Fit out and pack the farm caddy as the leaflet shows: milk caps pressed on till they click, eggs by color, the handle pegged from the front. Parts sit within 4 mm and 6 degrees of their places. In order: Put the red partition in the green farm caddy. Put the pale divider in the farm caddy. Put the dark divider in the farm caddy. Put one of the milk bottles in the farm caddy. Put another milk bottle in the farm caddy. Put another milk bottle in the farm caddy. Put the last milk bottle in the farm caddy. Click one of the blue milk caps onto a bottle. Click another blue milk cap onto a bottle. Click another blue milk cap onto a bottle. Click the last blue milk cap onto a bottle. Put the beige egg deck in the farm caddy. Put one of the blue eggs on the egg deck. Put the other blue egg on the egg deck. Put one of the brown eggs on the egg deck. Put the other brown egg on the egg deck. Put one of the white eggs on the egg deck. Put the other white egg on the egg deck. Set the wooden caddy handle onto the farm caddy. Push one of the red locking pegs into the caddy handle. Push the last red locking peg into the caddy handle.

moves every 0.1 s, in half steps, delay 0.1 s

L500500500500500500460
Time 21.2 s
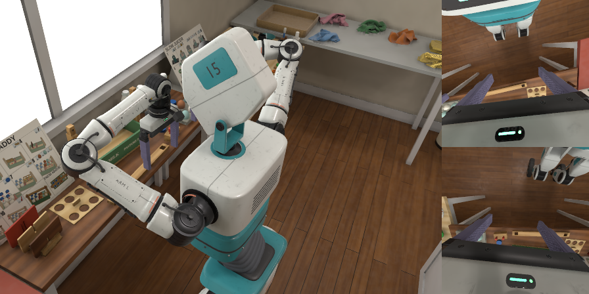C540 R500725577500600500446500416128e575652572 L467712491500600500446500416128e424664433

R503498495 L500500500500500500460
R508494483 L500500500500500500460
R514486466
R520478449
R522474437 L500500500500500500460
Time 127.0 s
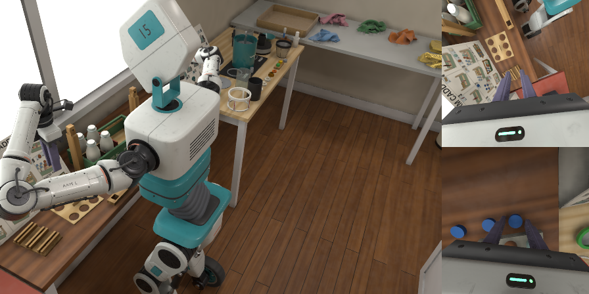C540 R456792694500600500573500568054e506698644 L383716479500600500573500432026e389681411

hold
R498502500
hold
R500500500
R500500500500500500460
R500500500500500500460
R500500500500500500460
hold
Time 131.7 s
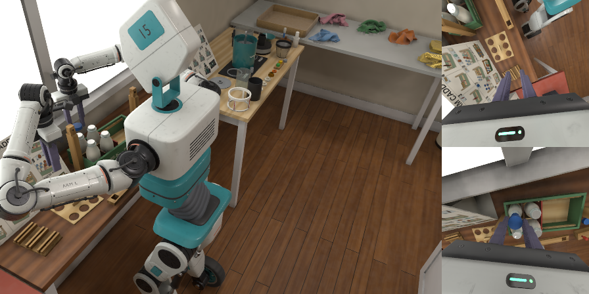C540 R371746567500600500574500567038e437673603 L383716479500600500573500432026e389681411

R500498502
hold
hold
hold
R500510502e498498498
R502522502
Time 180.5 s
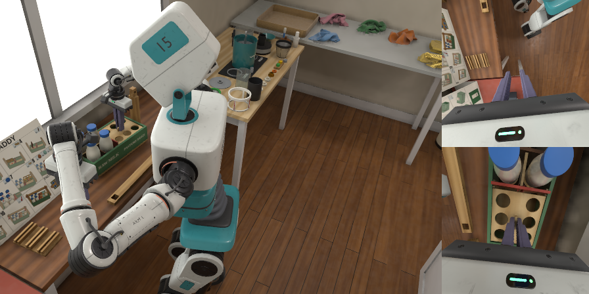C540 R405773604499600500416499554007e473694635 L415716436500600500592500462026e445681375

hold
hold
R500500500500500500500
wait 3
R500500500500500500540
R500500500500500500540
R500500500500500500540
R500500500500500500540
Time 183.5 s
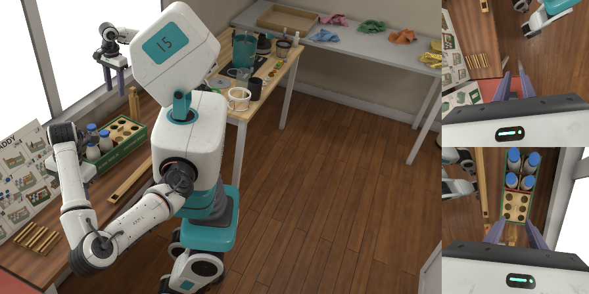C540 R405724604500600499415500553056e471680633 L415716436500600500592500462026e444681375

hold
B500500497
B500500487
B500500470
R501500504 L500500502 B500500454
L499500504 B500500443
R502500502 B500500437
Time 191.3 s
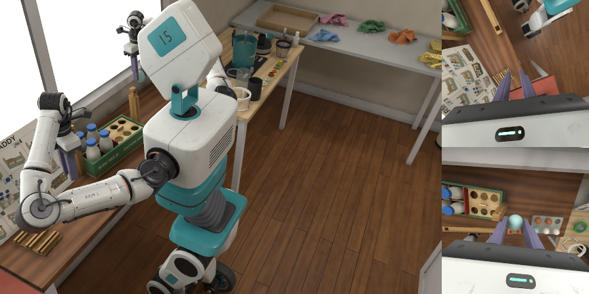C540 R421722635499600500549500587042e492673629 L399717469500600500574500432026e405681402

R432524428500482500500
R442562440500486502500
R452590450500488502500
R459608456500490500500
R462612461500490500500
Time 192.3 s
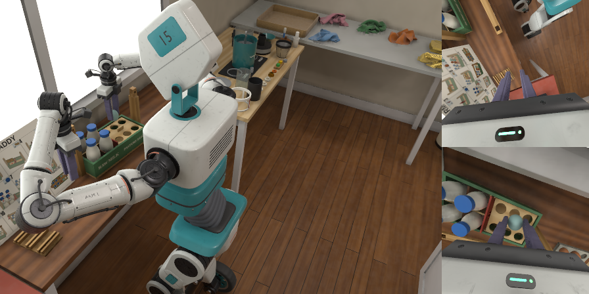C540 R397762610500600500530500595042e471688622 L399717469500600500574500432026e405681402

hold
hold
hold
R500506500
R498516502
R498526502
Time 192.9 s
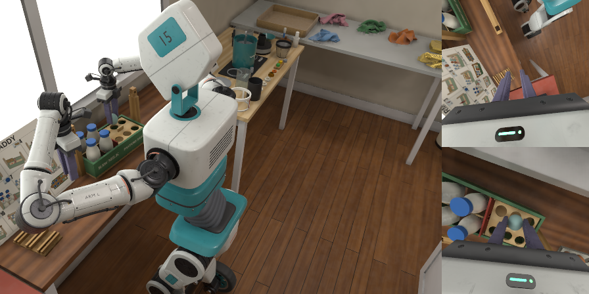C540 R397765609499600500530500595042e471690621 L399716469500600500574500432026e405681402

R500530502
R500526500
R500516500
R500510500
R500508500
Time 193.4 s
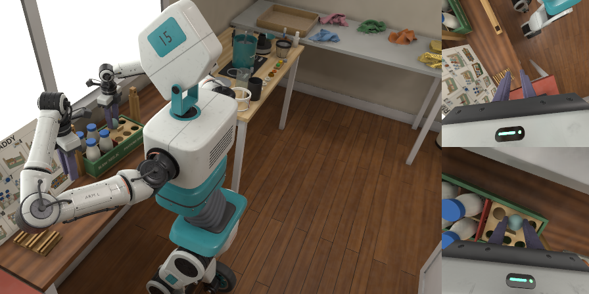C540 R396771609499600500530500595042e470692621 L399717469500600500574500432026e405681402

hold
hold
hold
R500500500500498500514
hold
hold
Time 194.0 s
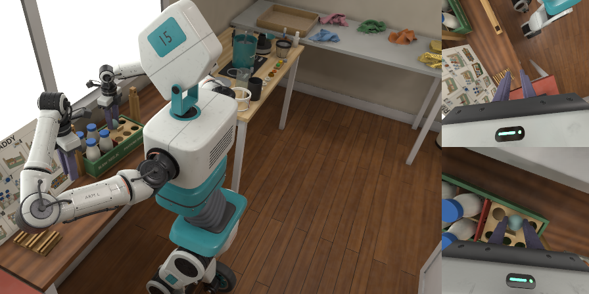C540 R396772609499600500529500596042e470693621 L399717469500600500574500432026e405681402

hold
hold
hold
R500488500
R500470500
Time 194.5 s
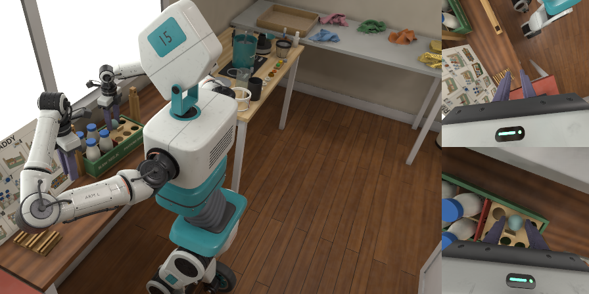C540 R396771609499600500529500596056e470692621 L399717469500600500574500432026e405681402

R502442500500502500500
R505412503500504500500
R512392509500508500500
R521382517500512500500
R528382521500516498500
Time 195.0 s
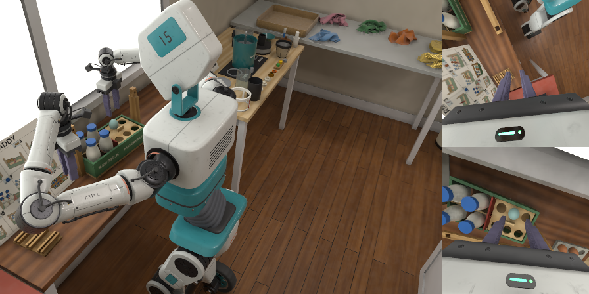C540 R398750611498600500534500594056e473685622 L399717469500600500574500432026e405681402

R535386526500518498500
R546404535500526500500
R560430544498534498500
R575462558498544498500e566482527
R587490569500552500500
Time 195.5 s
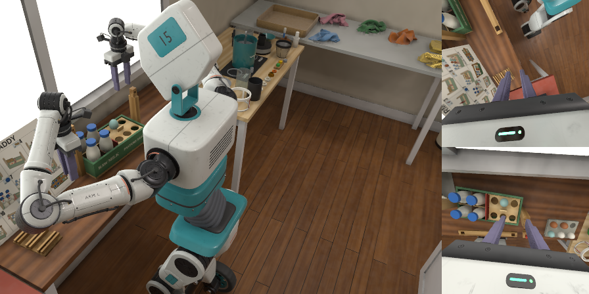C540 R414724623499600500561500579056e488673627 L399716469500600500574500432026e405681402

R591516569500552500500
R584540564498548498500
R572566555498542498500
R557590546500534498500
R551604540500528498500
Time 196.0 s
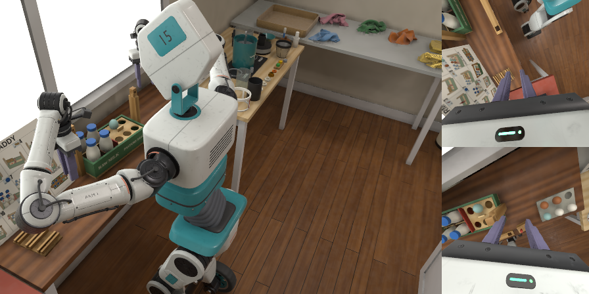C540 R435738639499600500589501546056e510681635 L399717469500600500574500432026e405681402

R547610535500526500500
R544608534500526500500
R542604534500524500500e538530502
R535586526500520500500e531522501
R525558518500514500500e518514500
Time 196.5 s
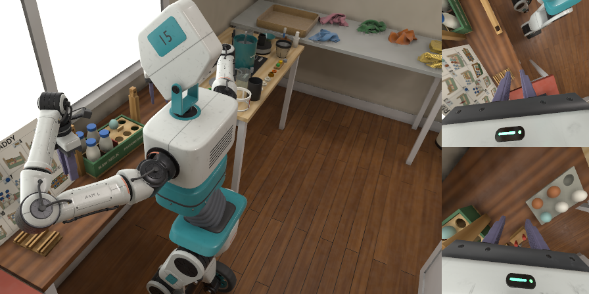C540 R447766648500600500597500524056e521691636 L399717470500600500574500432026e405681402

R514532511500508500500
R505512505
hold
hold
hold
B500500495
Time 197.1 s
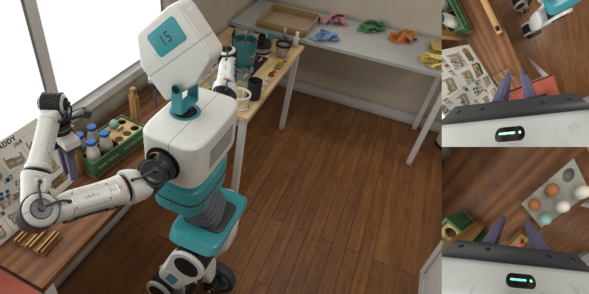C540 R449771650500600500598500521056e522692636 L399717469500600500574500432026e405681402

B500500481
R502500500 B500500463
B500500452
R502500502500502500500 L502500502 B500500452
R500500500 L500500502 B500500462
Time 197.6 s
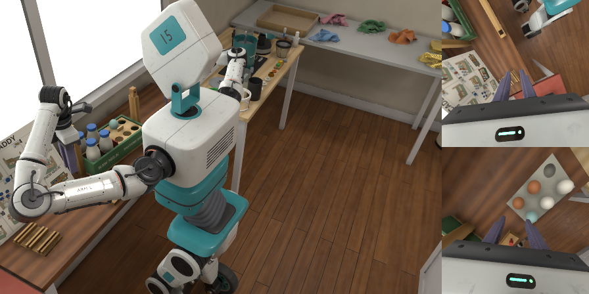C540 R467771655500600500600500509056e541692632 L396716482500600500565500424026e393681416

B500500480
L498500498
R496500499 L499500496
R498500500
hold
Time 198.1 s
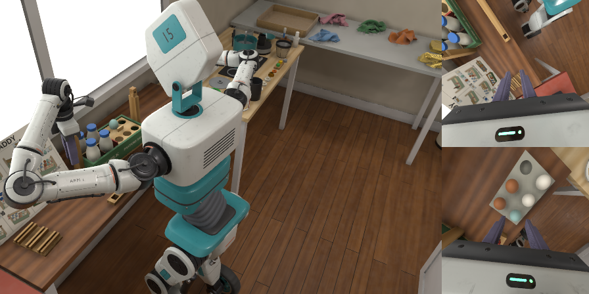C540 R475771656500600500600500503056e545692631 L395717487500600500561500421026e390681419

hold
R500500500500498500500
hold
hold
R502506500
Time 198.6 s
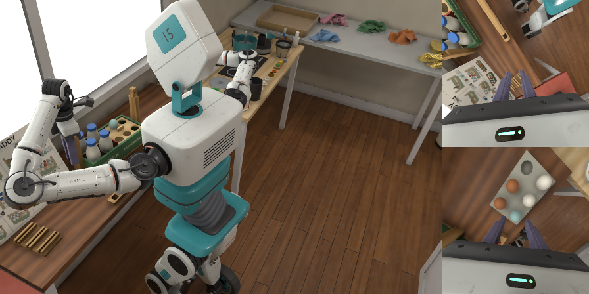C540 R475771656500600500600500504056e545692631 L395716487500600500561500421026e390681419

R502512498
R504514499500502500500
R504512499
R502508498
hold
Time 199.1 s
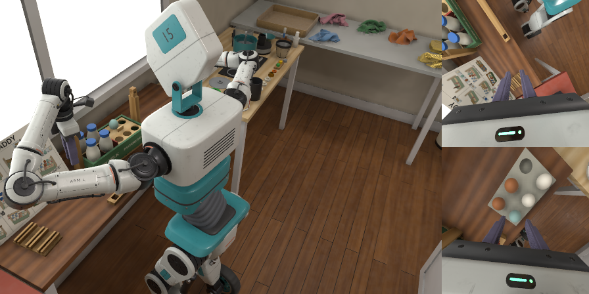C540 R476774656500600500600500503056e546693631 L395716487500600500561500421026e390681419

hold
hold
R498512500
R498524502
R500532502498500500500
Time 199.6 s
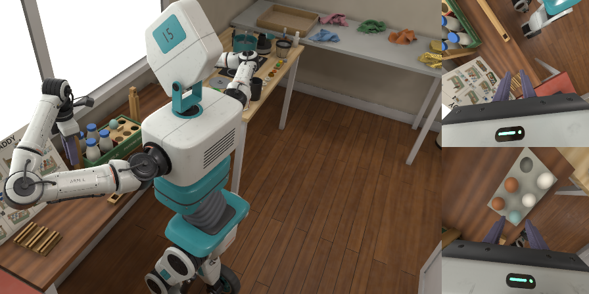C540 R476776656500600500600500503056e545694631 L395716487500600500561500421026e390681419

R500536500
R498540498
R498538500
R500528500
R502518500
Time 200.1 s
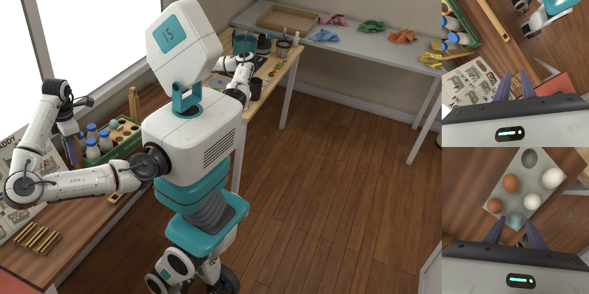C540 R476786656500600499600500503056e543696631 L395716487500600500561500421026e390681419

hold
hold
hold
R500500500500500500484
hold
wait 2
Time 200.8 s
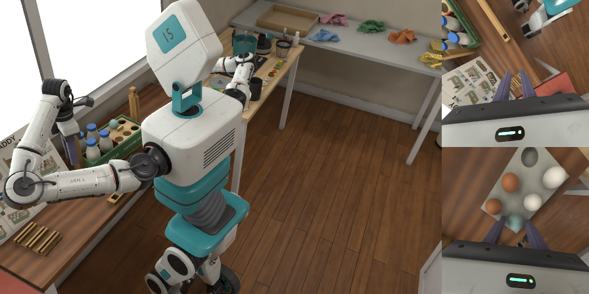C540 R476787656500600499600500503054e543697632 L395716487500600500561500421026e390681419

hold
hold
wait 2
R500480500
R497458497
R486440489502494500500
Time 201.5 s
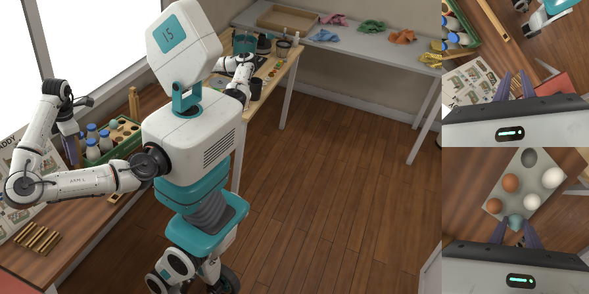C540 R476784656500600499600500503042e543696631 L395716487500600500561500421026e390681419

R473430475500484500500
R449438454500470500500e472474504
R428454435500460500500
R417466422500452500500
R412472417500450500500
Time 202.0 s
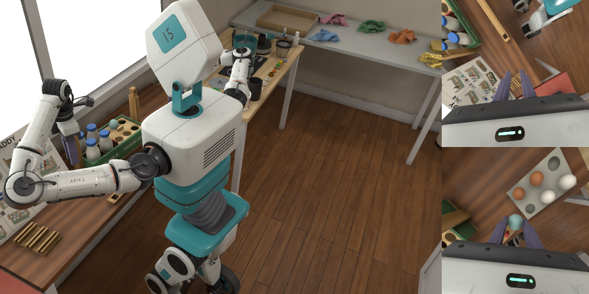C540 R463769644500600500596500529042e538691632 L395716487500600500561500421026e390681419

R410474416498450500500
R408474416498448500500e407476494
R410474416500448500500
R410472416500450500500
R410476416500450500500
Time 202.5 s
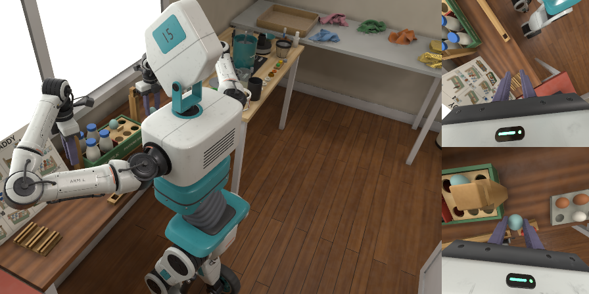C540 R435760618501600500567500574042e508685630 L395716487500600500561500421026e390681419

R412484419500450502500
R420500425500454502500
R432518438500460502500
R454528459500474502500
R474526478500486502500
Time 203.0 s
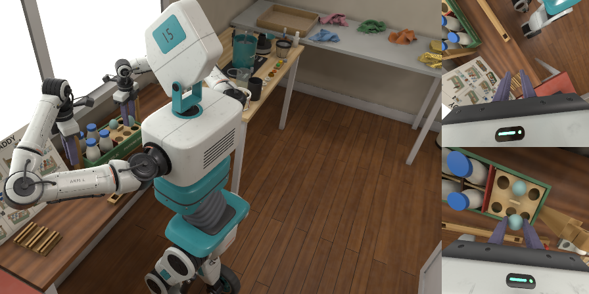C540 R415762600501600500533500594042e486686621 L395717487500600500561500421026e390681419

R490516492
hold
hold
hold
R500508502
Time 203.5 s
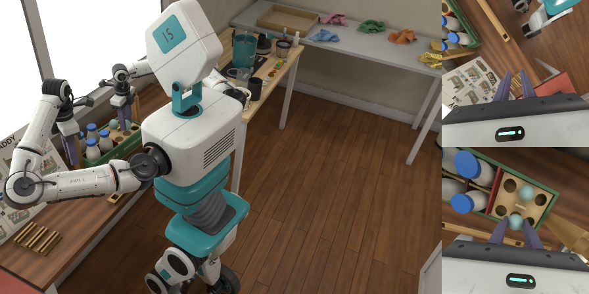C540 R414764599500600500531500595042e485687621 L395716487500600500561500421026e390681419

R500518502
R500528500498500498500
R500530500
R500524500e498506500
R500516500e500502500
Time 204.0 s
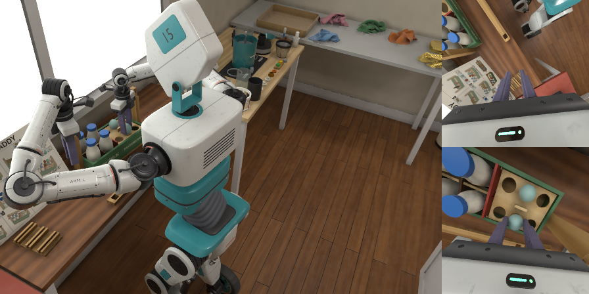C540 R414771599501600499531500595042e484690620 L395716487500600500561500421026e390681419

R500510500e500502500
R500508500
hold
hold
R500502500500500500514
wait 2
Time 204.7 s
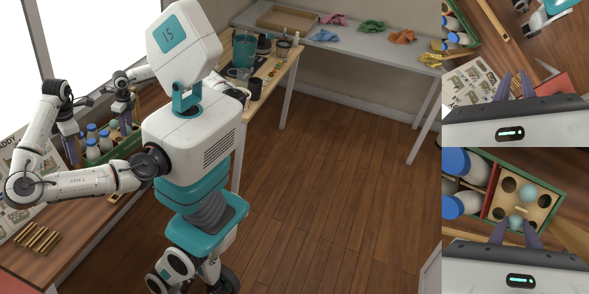C540 R414772599501600499531500595042e484691620 L395716487500600500561500421026e390681419

hold
R500496500
R500480500
R502460502
R503432505
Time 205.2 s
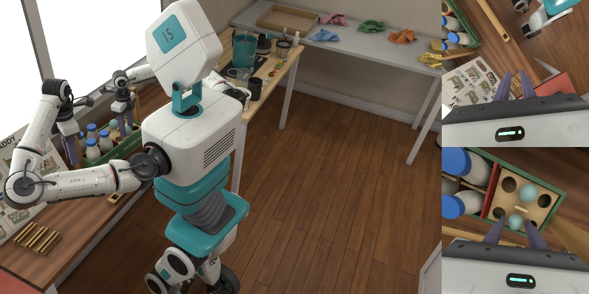C540 R414770599501600500531500595056e484689620 L395716487500600500561500421026e390681419

R507406508500502500500
R513392517500506502500
R519390527502508502500
R528402541502510502500
R537422553502512502500
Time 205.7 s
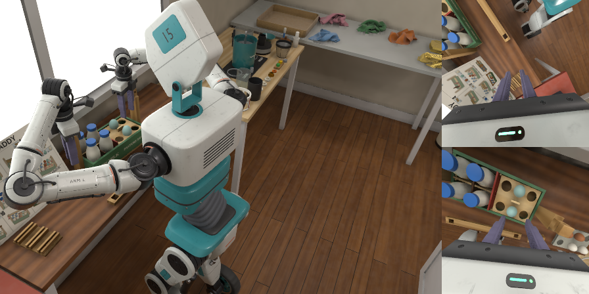C540 R417743604498600500535500594056e492677622 L395716487500600500561500421026e390681419

R548454570501518504500
R557482584503522505500e572496526
R564508592505524505500e580506526
R563526594505524507500e583516525
R562542592505522505500
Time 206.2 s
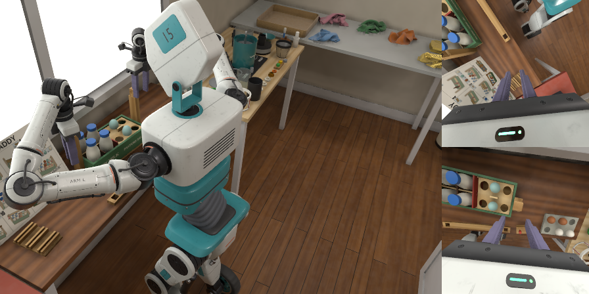C540 R432736626494600503552500585056e513677629 L395717487500600500561500421026e390681419

R562552590505522505500
R560558589505522505500
R560560589505522505500
R560560587505522505500
R560560587505522505500
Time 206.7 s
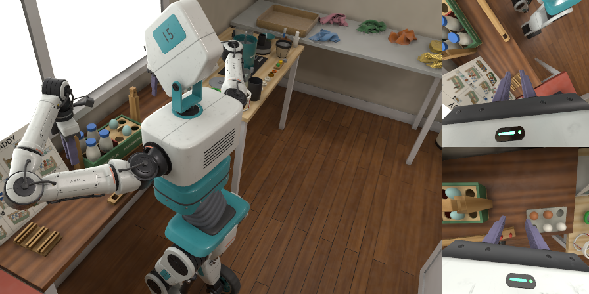C540 R448749648490599509568501574056e529685632 L395716487500600500561500421026e390681419

R560560587507522504500
R559558587507522504500e542518495
R554558580507520504500
R548554568505518503500
R533544546503512503500
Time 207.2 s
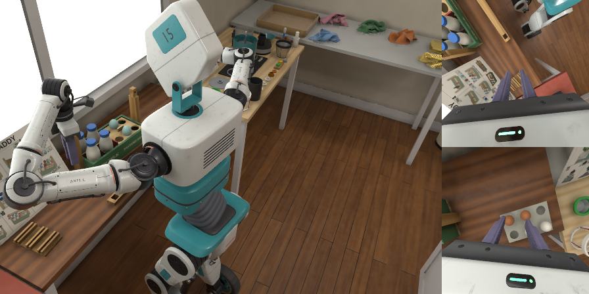C540 R465768674488598517582500557056e541693632 L395716487500600500561500421026e390681419

R517530526503506503500
R506516511
hold
hold
hold
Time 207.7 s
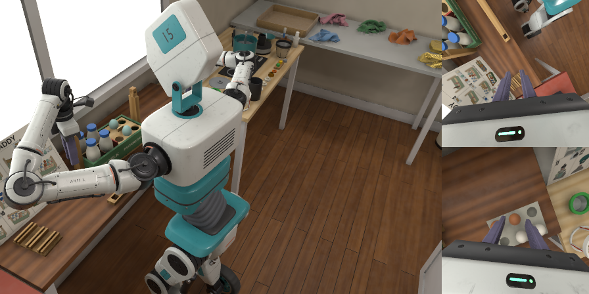C540 R469773679488597519585500553056e542694632 L395716487500600500561500421026e390681419

R500510498
R502524498500502498500
R502534500
R500538500
R498538498
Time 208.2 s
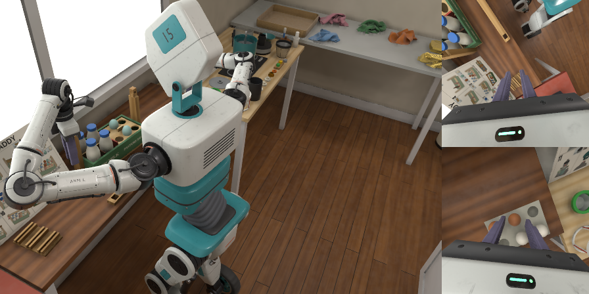C540 R469779679489597519585500552056e541696632 L395716487500600500561500421026e390681419

R498536500
R500528500
R500516500
R500508500
R500502500
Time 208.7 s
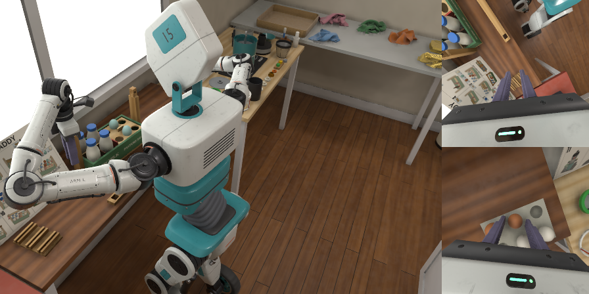C540 R469786679489597519585500552056e540698632 L395716487500600500561500421026e390681419

hold
hold
R500500500500500500484
hold
hold
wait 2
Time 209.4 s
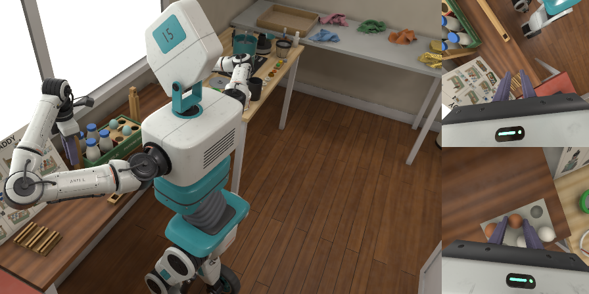C540 R469786679489597519585500552042e540698632 L395716487500600500561500421026e390681419

hold
R500482500
R498460500
R492434492500496500500
R482416480500490500500e507472497
R463412463500480500500
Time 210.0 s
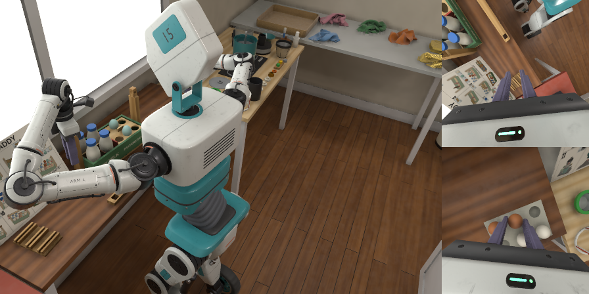C540 R468776678488597519584500554042e542694632 L395716487500600500561500421026e390681419

R448416449500472500500
R438420439500466500500
R433422434500464500500
R433422432498464500500
R433422432498464500500
